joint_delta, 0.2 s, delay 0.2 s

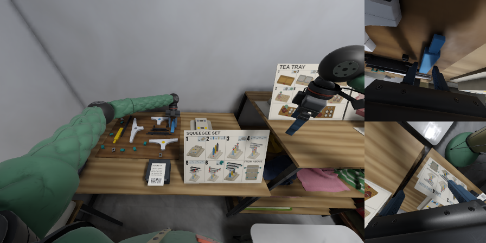R joints 106 79 -92 135 -78 97 2, 522 -375 383, 0 1 -100, -82 58 0, 110. L joints 73 26 -93 65 108 -104 44, 806 153 29, -66 -4 -75, 7 -100 -1, 37. Torso joints 696. Base. Camera 146 6 701, 73 8 -68, 11 -99 0

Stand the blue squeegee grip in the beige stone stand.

L501501501501501498501464 B500500500
